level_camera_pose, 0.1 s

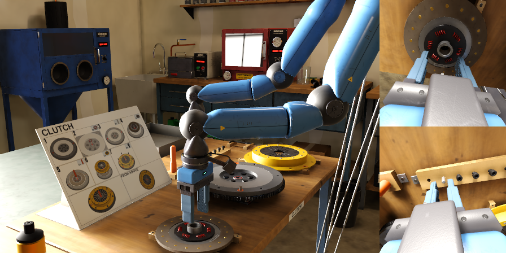R 20 461 1529, 0 100 0, 54 0 84, 22. L 10 442 943, 0 100 0, 54 0 84, 58. Base. Camera 1343, 0 23 97, 100 1 0
R505615632500600500554500584022 L502610486500600500554500584058 B500500500

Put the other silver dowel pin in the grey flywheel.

R505617633500600500554500584022 L502610486500600501554500584058
